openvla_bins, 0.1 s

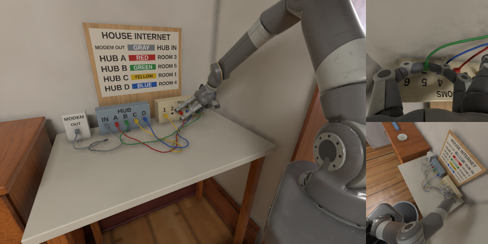R 82 -57 968, -31 62 72, -83 18 -52, 11, tips 0 -20 158, 30 125 156, 0 14 161, -30 127 155. Base. Camera 1223, 1 -91 -42

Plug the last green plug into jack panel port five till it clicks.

127 127 130 128 128 127 0 128 128 128 128 128 128 128 128 128 128 128 128 128 128 128
